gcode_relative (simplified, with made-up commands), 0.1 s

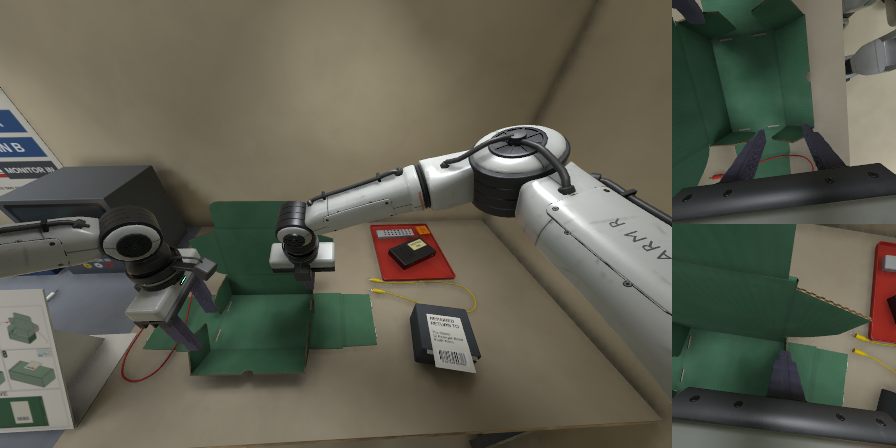R 518 -14 93, 25 -4 -97, -16 -99 0, 0. L 436 218 116, 1 0 -100, -99 15 -1, 68. Base. Camera 152 -16 575, 77 -14 -62, -18 -98 0

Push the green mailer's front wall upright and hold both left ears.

T1 G91 G1 X0.0 Y0.0 Z0.0 A0.0 B0.0 C0.0 S0.2
T2 G91 G1 X-2.0 Y8.2 Z-5.9
